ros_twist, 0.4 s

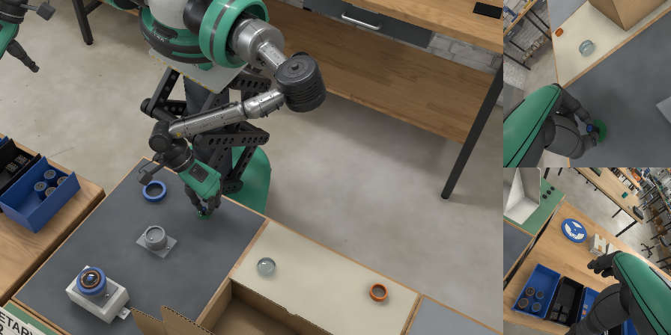R 560 15 1218, 0 0 -100, 100 0 0, 96, tips 15 -12 123, 21 106 124, 4 106 125, -13 107 122, -28 104 102. L 399 389 901, 0 1 -100, 18 -98 -1, 2, tips 15 -33 124, 16 -57 126, 6 -43 70, -10 -40 62, -21 -39 56. Base. Camera 913 952 2017, -48 -39 -78, -63 78 0

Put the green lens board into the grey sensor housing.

right_twist: {linear: {x: 0.000, y: 0.000, z: 0.000}, angular: {x: 0.00, y: 0.00, z: 0.00}}
right_gripper: {position: 0.096}
right_thumb: {thumb_x: 0.000, thumb_y: 0.000, thumb_z: 0.000}
right_index: {index_x: 0.000, index_y: 0.000, index_z: 0.000}
right_middle: {middle_x: 0.000, middle_y: 0.000, middle_z: 0.000}
right_ring: {ring_x: 0.000, ring_y: 0.000, ring_z: 0.000}
right_little: {little_x: 0.000, little_y: 0.000, little_z: 0.000}
left_twist: {linear: {x: 0.001, y: -0.001, z: 0.012}, angular: {x: 0.00, y: 0.00, z: -0.07}}
left_gripper: {position: 0.000}
left_thumb: {thumb_x: 0.000, thumb_y: 0.003, thumb_z: 0.001}
left_index: {index_x: -0.001, index_y: -0.004, index_z: 0.001}
left_middle: {middle_x: 0.000, middle_y: 0.000, middle_z: -0.007}
left_ring: {ring_x: 0.000, ring_y: -0.001, ring_z: -0.007}
left_little: {little_x: -0.001, little_y: 0.000, little_z: -0.006}
cmd_vel: {linear: {x: 0.000, y: 0.000}, angular: {z: 0.000}}
